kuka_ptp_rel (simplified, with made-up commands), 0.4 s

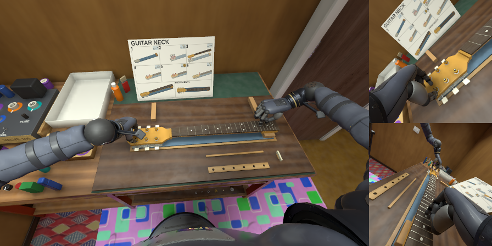R joints 43 61 -54 59 132 -86 -101, 469 -396 931, -7 34 -94, 9 94 33, 0, tips 21 44 80, 19 40 121, 6 43 75, -10 40 66, -22 39 60. L joints 55 49 -80 120 30 -67 63, 482 138 937, 0 0 -100, -97 25 0, 7, tips 17 -31 124, 16 -62 125, 7 -44 69, -9 -40 61, -21 -39 55. Torso joints 789. Base. Head -9 54. Camera 121 -11 1492, 58 -9 -81, -16 -99 0

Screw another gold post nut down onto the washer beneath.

R: PTP_REL {A1 0.00, A2 -0.04, A3 0.00, A4 -0.11, A5 0.00, A6 -0.04, A7 -0.07}
R: GRIP(0.2)
R: SET_index({index_x 0.4, index_y -0.9, index_z -0.1})
L: PTP_REL {A1 0.67, A2 -4.75, A3 -0.33, A4 -0.04, A5 -1.57, A6 -5.57, A7 4.37}
L: GRIP(9.0)
L: SET_index({index_x -0.3, index_y -1.2, index_z 1.0})
L: SET_middle({middle_x -0.5, middle_y 0.5, middle_z 2.2})
L: SET_ring({ring_x -1.0, ring_y 0.3, ring_z 2.0})
L: SET_little({little_x -0.2, little_y 0.1, little_z 2.4})
